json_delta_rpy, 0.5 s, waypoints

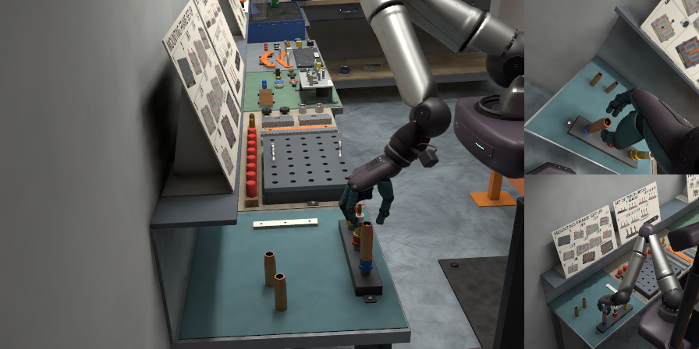R 395 130 161, 1 1 -100, 100 -7 1, 33, tips 15 23 124, 24 71 126, 6 71 125, -10 40 60, -22 40 54. Base. Camera 650 1075 753, -5 -89 -45, -100 8 -6

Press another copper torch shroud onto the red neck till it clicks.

{"arm": {"position": {"x": 71.7, "y": 38.0, "z": 34.8}, "rotation": {"roll": 0.0, "pitch": 0.1, "yaw": 0.1}, "thumb": {"thumb_x": 0.3, "thumb_y": -0.6, "thumb_z": 0.1}, "index": {"index_x": 0.4, "index_y": -0.3, "index_z": -0.1}, "middle": {"middle_x": 0.2, "middle_y": -0.6, "middle_z": 0.0}, "ring": {"ring_x": 0.0, "ring_y": 0.1, "ring_z": 4.2}, "little": {"little_x": 0.6, "little_y": -1.7, "little_z": 5.0}}, "base": {"forward": 0.0, "left": -0.1, "turn_left": 0.0}}
